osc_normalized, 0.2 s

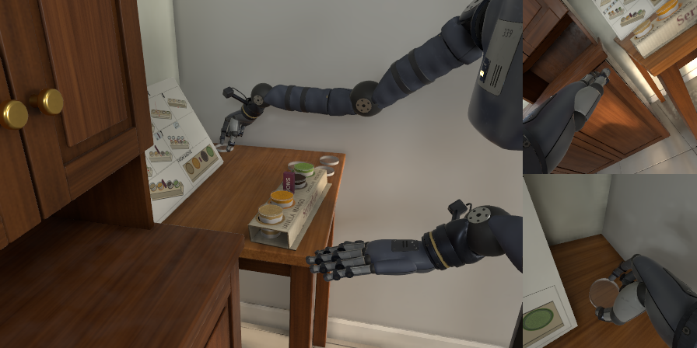R 734 -462 840, 33 22 -92, 55 -84 0, 35, tips 15 12 124, 14 80 125, 6 45 63, -10 41 57, -21 40 52. L 320 199 828, 31 -3 -95, -95 11 -31, 31, tips 55 -104 74, 27 -144 97, 4 -155 100, -18 -145 97, -40 -123 85. Base. Camera 394 803 1302, 16 -90 -40, -99 -17 -1

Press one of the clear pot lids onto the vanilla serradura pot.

[-0.057, 0.115, 0.043, 0.000, 0.000, 0.027, 0.57, 0.000, 0.000, 0.000, 0.000, 0.000, 0.000, 0.000, 0.000, 0.000, 0.000, 0.007, -0.007, -0.005, 0.011, -0.009, 0.000, 0.000, 0.000, 0.000, 0.000, 0.000, 0.35, 0.000, 0.000, 0.000, 0.000, 0.000, 0.000, 0.000, 0.000, 0.000, 0.000, 0.000, 0.000, 0.000, 0.000, 0.000, 0.000, 0.000, 0.000]
